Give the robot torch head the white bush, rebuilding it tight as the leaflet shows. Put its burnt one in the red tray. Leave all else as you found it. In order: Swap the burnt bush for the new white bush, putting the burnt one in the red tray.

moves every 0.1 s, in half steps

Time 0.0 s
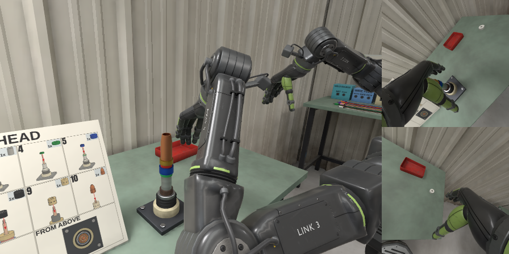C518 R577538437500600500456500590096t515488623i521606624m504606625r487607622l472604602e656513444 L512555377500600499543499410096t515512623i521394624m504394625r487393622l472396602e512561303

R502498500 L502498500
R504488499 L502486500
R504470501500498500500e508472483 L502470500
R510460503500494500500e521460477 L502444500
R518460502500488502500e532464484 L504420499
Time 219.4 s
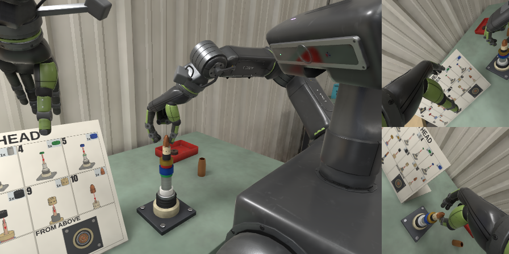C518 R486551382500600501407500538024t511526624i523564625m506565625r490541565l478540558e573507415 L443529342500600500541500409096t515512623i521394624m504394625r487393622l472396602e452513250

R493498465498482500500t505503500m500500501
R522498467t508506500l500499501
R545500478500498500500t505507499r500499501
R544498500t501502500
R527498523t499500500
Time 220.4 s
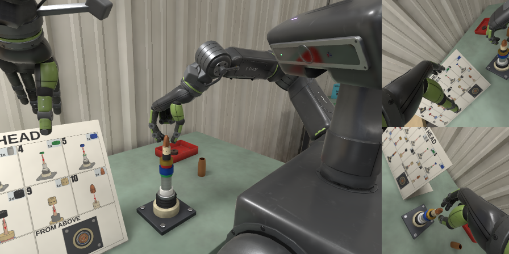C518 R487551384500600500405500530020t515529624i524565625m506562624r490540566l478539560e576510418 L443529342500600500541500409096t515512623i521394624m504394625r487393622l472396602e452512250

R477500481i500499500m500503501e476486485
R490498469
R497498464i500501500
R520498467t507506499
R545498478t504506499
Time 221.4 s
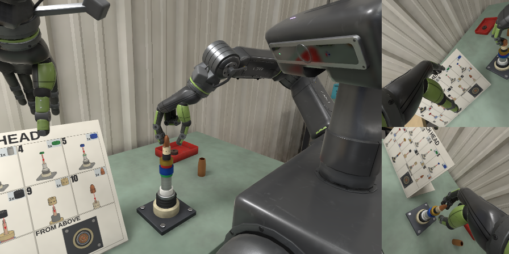C518 R492551381500600500404500529025t515529624i525571626m506565625r490540566l478539560e579509418 L443529341500600500541500409096t515512623i521394624m504394625r487393622l472396602e452512250

R459502528i498493499m500496499
R462500503m500501501e468494488
R479498481i500499500
R490496467
R495496464m500501500
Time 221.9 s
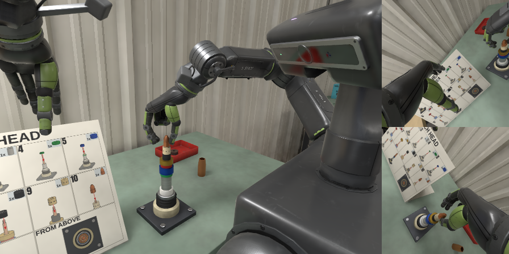C518 R485551379500600500405500530027t510523624i523565625m506564625r490540566l478539560e573509416 L443529342500600500541500409096t515512623i521394624m504394625r487393622l472396602e452513250

R520498469t507506500
R546498480t504506500
R545498502t501501500
R527498523
R519500534t499499500m499493498
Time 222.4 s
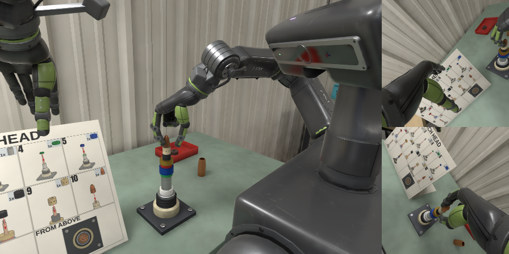C518 R492551378500600500404499529025t516529624i524566625m507573627r490540566l478539560e577508417 L443529342500600500541500409096t515512623i521394624m504394625r487393622l472396602e452513250

R512500533m499490497
R486500532m499490497
R459502528i498493499m500496499e471502496
R460500503i499495499m500501500
R477498479i500499500
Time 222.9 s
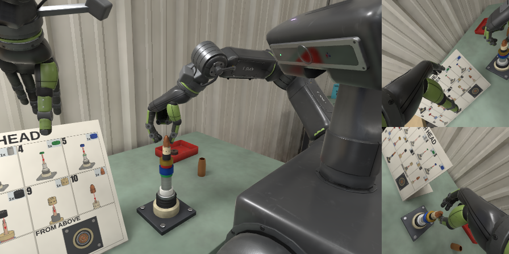C518 R486551383501600500405501530022t512527624i524564625m506564625r490540566l478539560e575510417 L443529342500600500541500409096t515512623i521394624m504394625r487393622l472396602e452513250

R490496467
R497498464i500501500m500501501
R522498469t508506500
R546498480t505505499
R543496502t501501500
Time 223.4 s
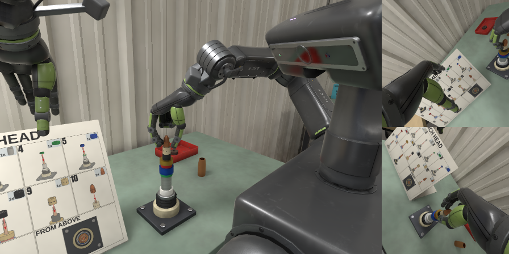C518 R489551376500600501405500530022t516529624i524565625m506566626r490540566l478539560e574507416 L442529341500600500541500409096t515512623i521394624m504394625r487393622l472396602e452513250

R527498523t499500500
R519502534m499493497
R512500531m499490496
R492500515m500491497
R474502499i498493499m500496499e472492490
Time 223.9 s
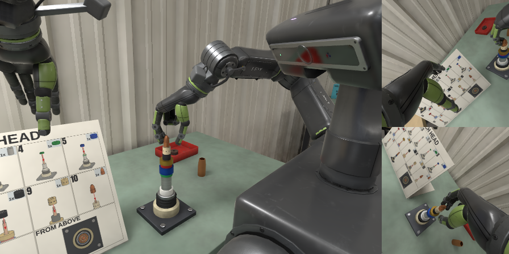C518 R491551381500600500404500529022t515528624i524568626m506563624r490540566l478539560e578510418 L443529342500600500541500409096t515512623i521394624m504394625r487393622l472396602e452513250

R477500493i498493499m500501501e476490489
R489498495i499498500e491494495
hold
Ri501501500
R506498499i501501500
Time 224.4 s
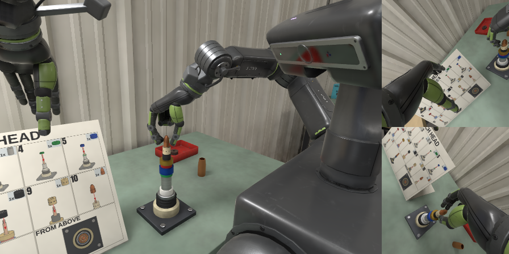C518 R488551380500600500405500530021t515529624i523564625m506565625r490540566l478539560e575508417 L443529342500600500541500409096t515512623i521394624m504394625r487393622l472396602e452513250

R514498484
R525498473
R523498489
R520500511
R518500528m500492498
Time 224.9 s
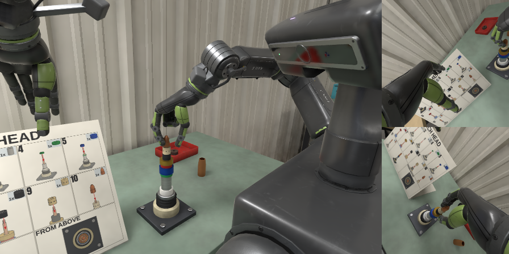C518 R492551378500600500404500530025t515529624i524566625m506572627r490540566l478539560e577508417 L442529342500600500541500409096t515512623i521394624m504394625r487393622l472396602e452513250

R512500533m500490497
R486500532m500490497
R459502528i497493499m500497499
R460500503i498495499m500501501
R477498481i500499500m500503501
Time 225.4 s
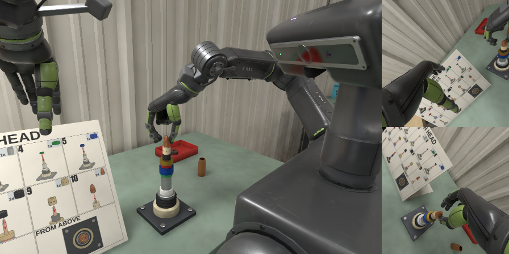C518 R486551383501600500405500530022t513527625i523564625m506563625r490540566l478539560e574510418 L443529342500600500541500409096t515512623i521394624m504394625r487393622l472396602e452512250

R490496469e484484484
R497498464
R522498467t508506499i500501500
R545498476t506507499
R545496502t501501500
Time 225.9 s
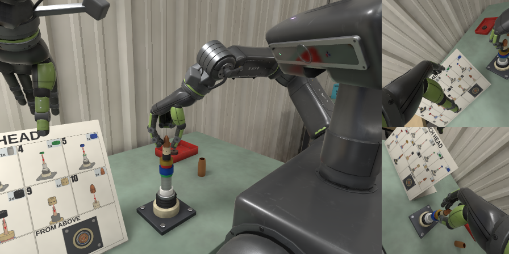C518 R489551376500600501405500530022t516529624i524565625m506566625r490540566l478539560e574507416 L442529341500600500541500409096t515512623i521394624m504394625r487393622l472396602e452513250

R527498523
R519502534
R511500535t499499500m499489497
R484500532m500490497
R459502526i498493499m500497499
